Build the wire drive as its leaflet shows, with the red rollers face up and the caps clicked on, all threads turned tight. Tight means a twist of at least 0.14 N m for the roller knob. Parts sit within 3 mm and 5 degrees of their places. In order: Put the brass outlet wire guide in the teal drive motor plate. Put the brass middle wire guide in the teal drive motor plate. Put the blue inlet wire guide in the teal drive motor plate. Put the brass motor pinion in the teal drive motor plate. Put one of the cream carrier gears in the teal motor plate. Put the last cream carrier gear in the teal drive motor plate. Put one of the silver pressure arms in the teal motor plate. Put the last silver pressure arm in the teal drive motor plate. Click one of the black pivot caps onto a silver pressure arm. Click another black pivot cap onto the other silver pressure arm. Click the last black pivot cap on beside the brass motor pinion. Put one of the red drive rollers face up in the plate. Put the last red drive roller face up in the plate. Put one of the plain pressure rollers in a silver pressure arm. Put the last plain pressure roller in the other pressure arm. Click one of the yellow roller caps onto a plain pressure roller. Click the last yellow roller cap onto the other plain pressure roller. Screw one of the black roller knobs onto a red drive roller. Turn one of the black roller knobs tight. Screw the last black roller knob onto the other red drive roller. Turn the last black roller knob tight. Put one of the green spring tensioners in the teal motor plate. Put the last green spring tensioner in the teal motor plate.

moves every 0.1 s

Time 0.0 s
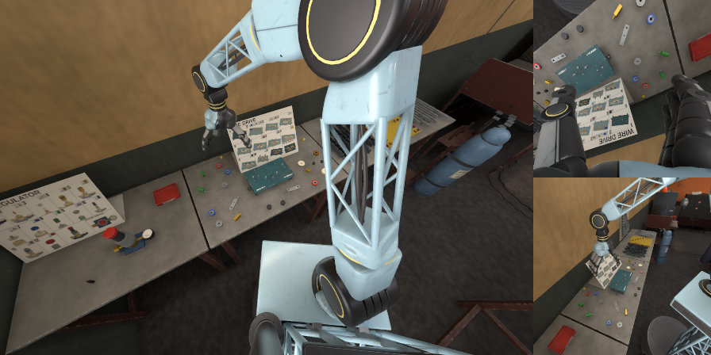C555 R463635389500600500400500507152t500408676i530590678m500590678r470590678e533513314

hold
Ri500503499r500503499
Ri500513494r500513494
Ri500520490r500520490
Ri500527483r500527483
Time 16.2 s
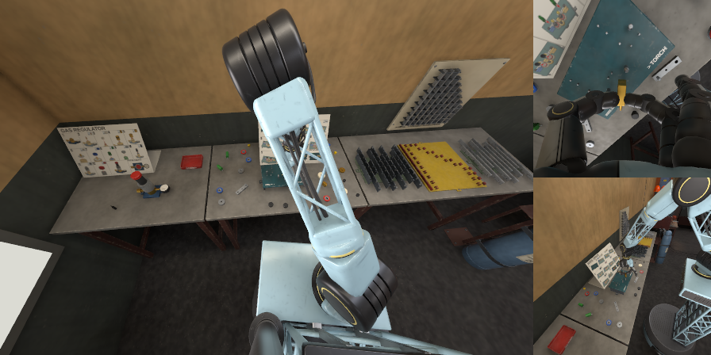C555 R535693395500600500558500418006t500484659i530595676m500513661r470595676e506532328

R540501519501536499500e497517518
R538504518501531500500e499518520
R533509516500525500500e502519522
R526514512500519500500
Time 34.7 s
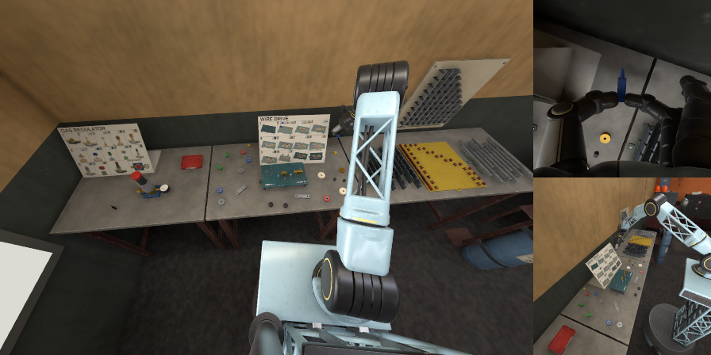C555 R619689467491596527595500532006t500483658i530601673m500513660r470609670e577559365

R487450465499520500500i500495502r500497502
R484466454499522500500r500495502
R478483447499523500500
R472498445498523500500
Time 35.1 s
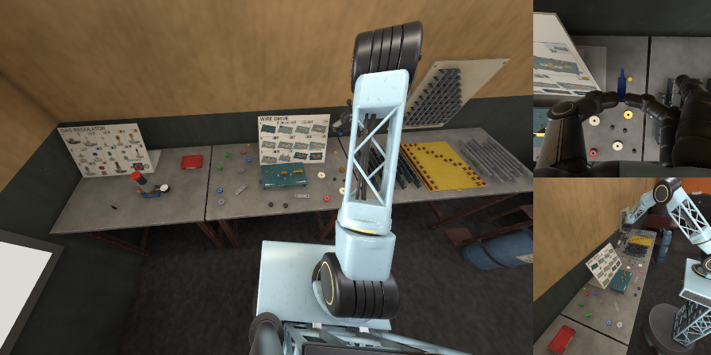C555 R613673450499596529600501502006t500483658i530596676m500513660r470601674e564538352

R467507448498523499500i500499501m500488493r500495502
R463509456498523499500
R461509463499522500500
R461508471499520500500
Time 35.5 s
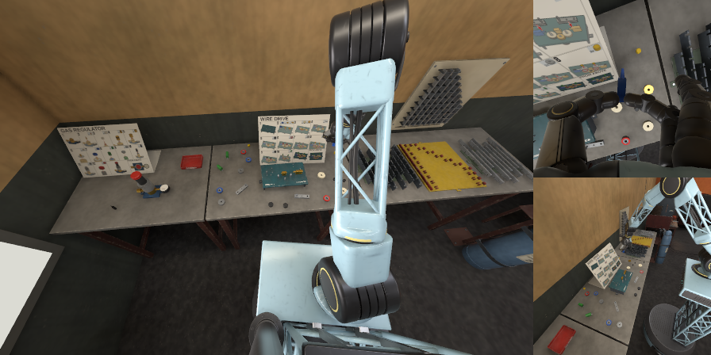C555 R599676431508596527595501470006t500483658i530595676m500513660r470596675e547530343

R463507476499518499500
R462506480499517499500
R461505482499517500500
R461505485499517500500
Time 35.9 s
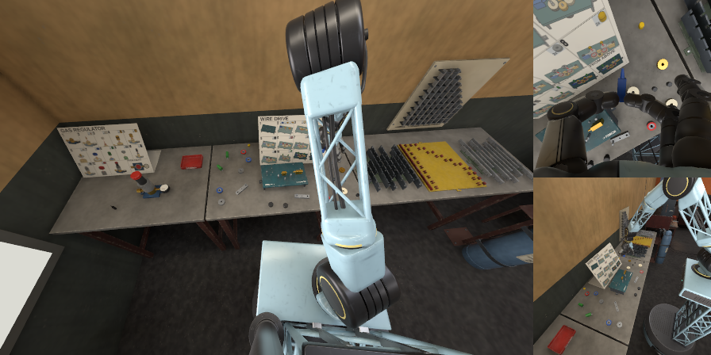C555 R583679422514596524584501446006t500483658i530595676m500513660r470596676e528530338

R461505487499517499500
R460504487499517499500
R459504487499517500500
R459504488499517500500
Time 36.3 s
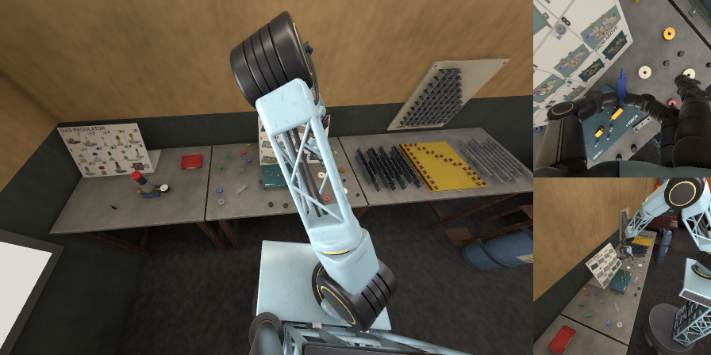C555 R567680416520596519568501427006t500483658i530595676m500513660r470596676e506535332

R457504489500517500500
R453504488500518499500
R450504486500519499500
R445505485499520500500
